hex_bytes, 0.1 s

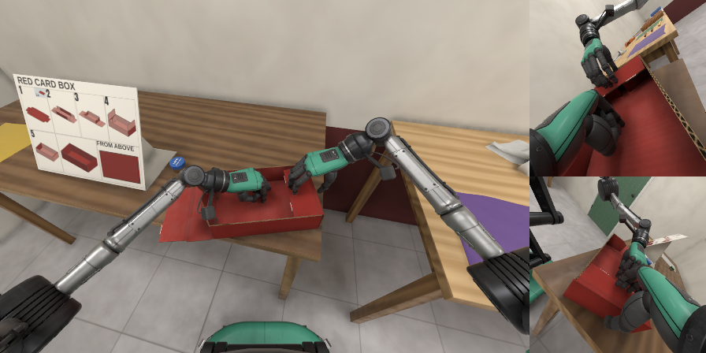R 123 442 344, -18 98 -1, -98 -18 -11, 63, tips 15 10 124, 21 86 125, 4 89 125, -12 85 121, -28 87 109. L -5 491 345, 37 92 11, -89 39 -25, 0, tips 21 -44 80, 18 -45 123, 6 -43 74, -10 -40 66, -22 -39 60. Base. Head 0 42. Camera 1306, 0 75 66, 100 0 0

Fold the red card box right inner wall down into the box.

8057FB7EB80E81980B81C800800800800800800800800800800800800800800800800800800800800800FFF800800800800800800800800800800800800800800800800800800800800
